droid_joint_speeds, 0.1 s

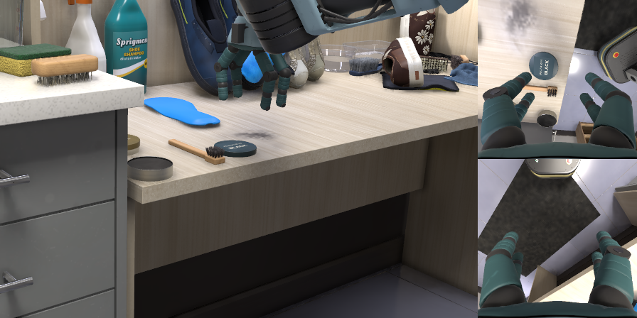R joints 91 8 -83 80 90 -97 -18, 457 33 954, 0 0 -100, 0 100 0, 112, tips 19 -66 131, 19 66 131, -19 66 131, -19 -66 131. L joints 47 57 -30 66 61 -101 48, 493 506 856, -2 -1 -100, -61 -80 2, 78, tips 19 49 131, 19 -46 132, -19 -46 132, -19 46 132. Torso joints 637. Camera -772 446 1137, 95 6 -30, 8 -100 5

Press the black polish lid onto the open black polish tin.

[0.00, 0.00, 0.00, 0.01, 0.00, 0.00, 0.01, 0.00, 0.000, 0.000, 0.000, 0.000, 0.000, 0.000, 0.000, 0.000, 0.000, 0.000, 0.000, 0.000, 0.04, -0.20, -0.06, -0.47, -0.13, 0.30, -0.27, 0.24, 0.000, 0.000, 0.000, 0.000, 0.000, 0.000, 0.000, 0.000, 0.000, 0.000, 0.000, 0.000, 0.000]
